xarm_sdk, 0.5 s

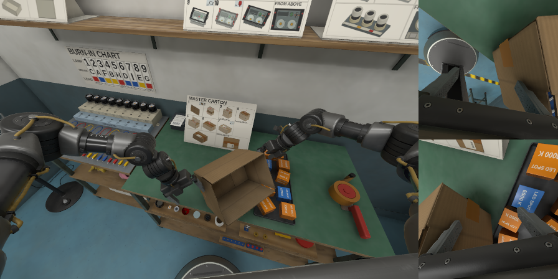R 565 -310 146, 14 41 -90, 22 -90 -37, 109. L 401 51 147, -15 -42 -89, 21 -90 39, 110. Base. Head -5 47. Camera 130 -7 759, 68 -6 -73, -9 -100 0
right.set_servo_cartesian([564.6, -310.3, 146.2, -157.5, -12.2, 8.5])
right.set_gripper_position(842)
left.set_servo_cartesian([401.3, 50.5, 146.6, 156.4, 13.0, 7.8])
left.set_gripper_position(848)
base.move(0.0, 0.0, 0.0)
head.move(-5.0, 46.6)

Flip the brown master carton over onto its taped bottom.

right.set_servo_cartesian([628.9, -276.0, 118.7, -152.7, -24.4, 7.0])
right.set_gripper_position(848)
left.set_servo_cartesian([465.1, 82.3, 120.7, 158.2, 7.9, 8.3])
left.set_gripper_position(850)
head.move(-5.1, 46.6)
